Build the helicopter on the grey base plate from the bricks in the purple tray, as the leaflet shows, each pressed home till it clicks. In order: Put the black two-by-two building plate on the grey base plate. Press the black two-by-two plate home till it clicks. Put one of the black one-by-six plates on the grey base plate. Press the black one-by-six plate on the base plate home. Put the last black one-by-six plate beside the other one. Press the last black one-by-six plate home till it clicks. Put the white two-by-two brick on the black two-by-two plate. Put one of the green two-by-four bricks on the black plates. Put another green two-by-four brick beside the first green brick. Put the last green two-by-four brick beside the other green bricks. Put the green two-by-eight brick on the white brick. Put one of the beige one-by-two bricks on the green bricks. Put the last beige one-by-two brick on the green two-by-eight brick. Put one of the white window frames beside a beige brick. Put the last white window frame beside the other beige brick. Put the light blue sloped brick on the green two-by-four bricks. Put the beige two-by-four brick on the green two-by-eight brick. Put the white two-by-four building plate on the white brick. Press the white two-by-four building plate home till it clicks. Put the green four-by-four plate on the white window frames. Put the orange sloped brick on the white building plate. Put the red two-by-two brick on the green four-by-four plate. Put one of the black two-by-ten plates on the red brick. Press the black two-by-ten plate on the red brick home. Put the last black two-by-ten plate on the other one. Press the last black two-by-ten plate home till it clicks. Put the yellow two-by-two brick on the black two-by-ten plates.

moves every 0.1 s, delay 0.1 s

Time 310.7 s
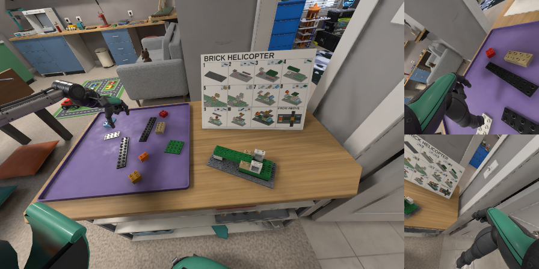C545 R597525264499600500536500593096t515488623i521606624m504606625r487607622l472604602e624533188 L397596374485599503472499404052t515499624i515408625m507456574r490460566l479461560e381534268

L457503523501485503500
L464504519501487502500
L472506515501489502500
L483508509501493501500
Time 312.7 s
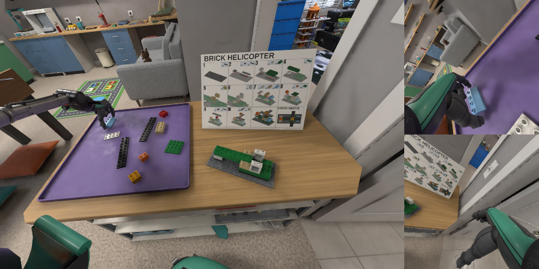C545 R597525264499600500536500593096t515488623i521606624m504606625r487607622l472604602e624533188 L376607385482598501497500400052t515499624i515408625m507456574r490460566l479461560e388534280

Lt500494500i500505500
Lt500494500i500505500
Lt500494500i500505500
Lt500495500i500505500
Lt500495500i500505500
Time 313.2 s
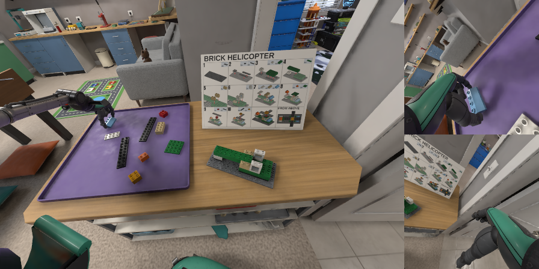C545 R597525264499600500536500593096t515488623i521606624m504606625r487607622l472604602e624533188 L376607385482598501497500400042t515492624i515414625m507456574r490460566l479461560e388534280

Lt500499500i500501500
Lt501485499i501515499m500500498r500500499l500500499
Lt502471496i503529496m500500497r500500497l500500497
Lt503460491i504539491m500500497l501500497
Lm500500497r500500497
Lt503459490i504539490m500500497r500500497l501499497
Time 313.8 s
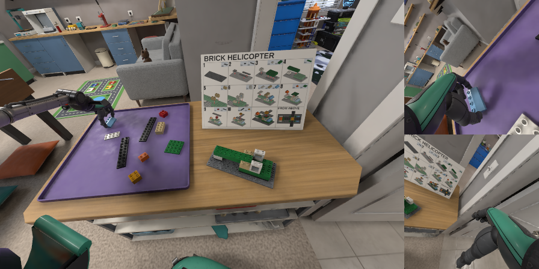C545 R597525264499600500536500593096t515488623i521606624m504606625r487607622l472604602e624533188 L376607385482598501497500400038t515490624i515417625m507456572r490460563l479461557e388534280

Lm500500497
Li504539489m500500497r500500497
Lt505460489m500500497r500499497l500500498
L500499499
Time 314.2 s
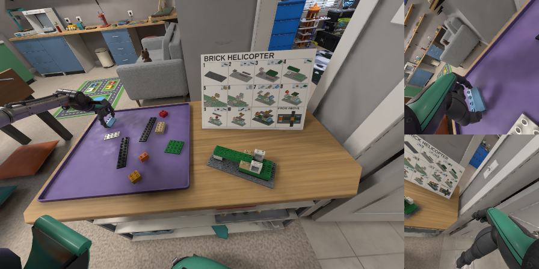C545 R597525264499600500536500593096t515488623i521606624m504606625r487607622l472604602e624533188 L376607385482598501497500400037t514489625i517417626m507456568r490460560l479460555e388534280

L500490499m500500497r500499498l500500498
L503481499
L513476494500501499500
L525476488499502499500m500499498r500499499l500499499
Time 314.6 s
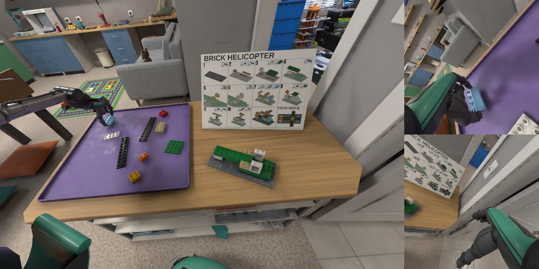C545 R597525264499600500536500593096t515488623i521606624m504606625r487607622l472604602e624533188 L376603385482598501497501400037t515489624i516417625m507456564r490459558l479460552e387534279

L537481483499502500500
L546488479500503501500
L550491477500503500500r499499499l500499499
L551493477500503500500
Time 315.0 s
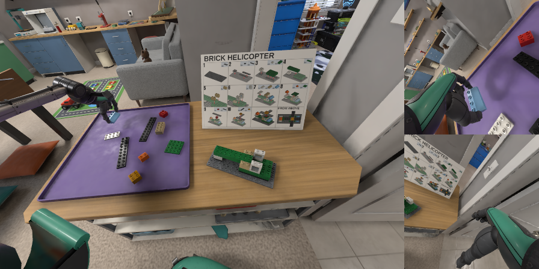C545 R597525264499600500536500593096t515488623i521606624m504606625r487607622l472604602e624533188 L391595378482598502493501400038t515489624i516417625m507455563r490458557l478459552e382534271

L552494476499503500500
L552494476499504499500
L551494477499504499500
L551494477499503500500
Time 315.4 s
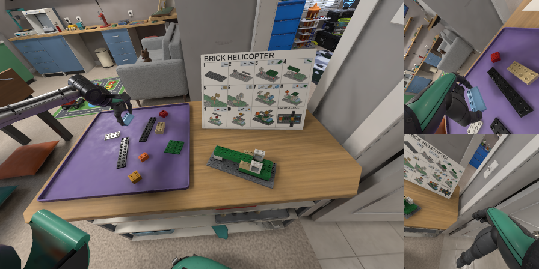C545 R597525264499600500536500593096t515488623i521606624m504606625r487607622l472604602e624533188 L413592368482598503489501401038t515489624i516417625m507455563r489457556l478458551e381534267

L551495477499503500500
L551494477500503500500
L551494476499503500500t505460490
L551493476499504500500e508494517
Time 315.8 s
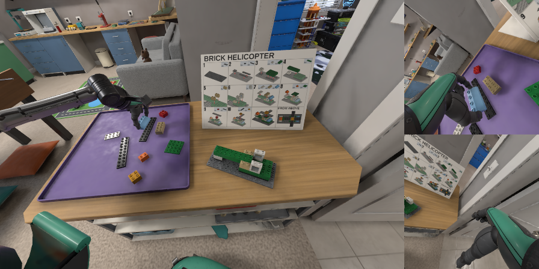C545 R597525264499600500536500593096t515488623i521606624m504606625r487607622l472604602e624533188 L435590359482598504484501401038t515489624i516417625m507455563r489457556l478458551e382534270

Re500500501 L550494477500504500500e511490521
L550493477500503500500e515487524
L550493477499503500500e520487527
L550494477499503500500e523487528
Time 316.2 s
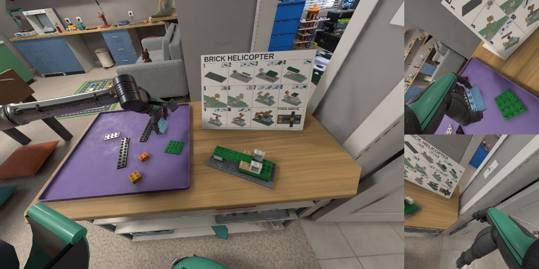C545 R597525264499600500536500593096t515488623i521606624m504606625r487607622l472604602e624533189 L457587349482598505479501402038t517489625i516417625m507455563r489457556l478458551e387530278

L550493478500503500500e527486529
L550493477500503500500e532486530
L550494477500503500500e535486529
L550494477500504500500e539486527
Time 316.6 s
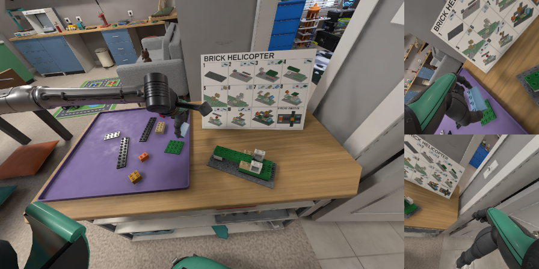C545 R597525264499600500536500593096t515488623i521606624m504606625r487607622l472604602e624533189 L478584339482598505475501403038t517489625i516417625m507455563r489457556l478458551e398524291

L550493477499504500500e543486525
L550493477499503500500e546489523
L550494477500503500500e549491520
L550493478500503499500e550489515
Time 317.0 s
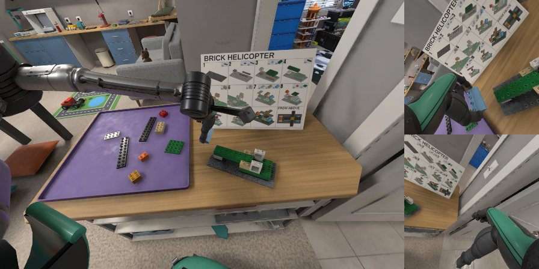C545 R597525264499600500536500593096t515488623i521606624m504606625r487607622l472604602e624533189 L503581328482598506470500405038t517489625i516417625m507455563r489457556l478458551e422517304

L550493478500503499500
L549493478500503500500
L547494478500503500500
L544495480500503500500e545496501
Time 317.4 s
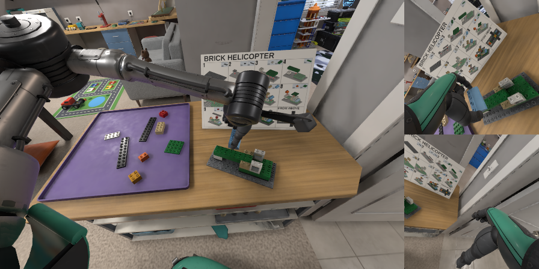C545 R597525264499600500536500593096t515488623i521606624m504606625r487607622l472604602e624533189 L522579319482598507466500406038t517489625i516417625m507455563r489457556l478458551e439515307

L541496482501503500500e542496498
L538498483501503499500e538498496
L530507486500502499500
L521516490500502499500
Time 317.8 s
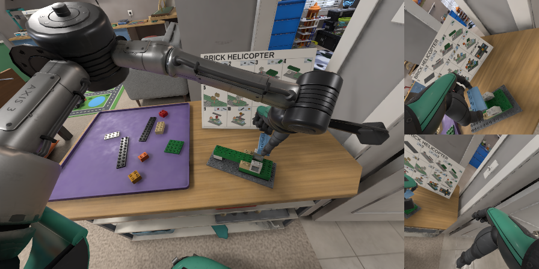C545 R597525264499600500536500593096t515488623i521606624m504606625r487607622l472604602e624533189 L540577311482598508462501407038t517489625i516417625m507455563r489457556l478458551e457514307

L511523495
L503525498
L499525500500500500500
L499522500
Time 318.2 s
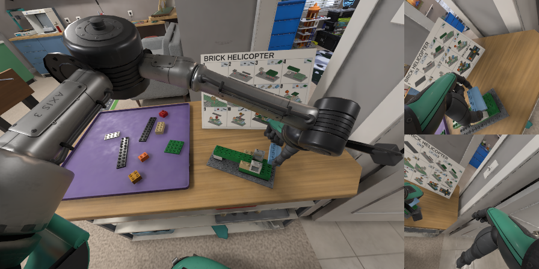C545 R597525264499600500536500593096t515488623i521606624m504606625r487607622l472604602e624533189 L546588308483598508461501408038t517489625i516417625m507455563r489457556l478458551e465520307

L500518500e504506500
L500515500
L500511500
L499509499
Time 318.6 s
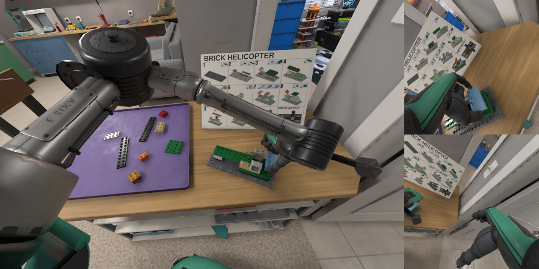C545 R597525264499600500536500593096t515488623i521606624m504606625r487607622l472604602e624533189 L546595309483598508461501408038t517489625i516417625m507455563r489457556l478458551e466522307

Lt502460489
hold
hold
hold
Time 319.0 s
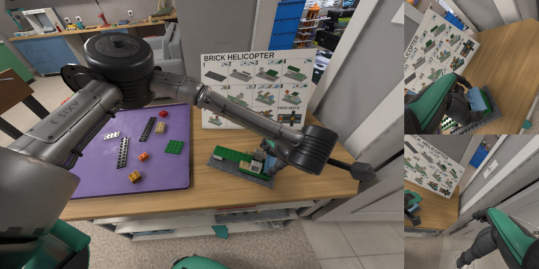C545 R597525264499600500536500593096t515488623i521606624m504606625r487607622l472604602e624533189 L546597308483598508461501408038t516489624i516417625m507455563r489457556l478458551e466523307

L498501499500502500500
L496503498500503500500
L496504499500503500500
L496504502500503500500
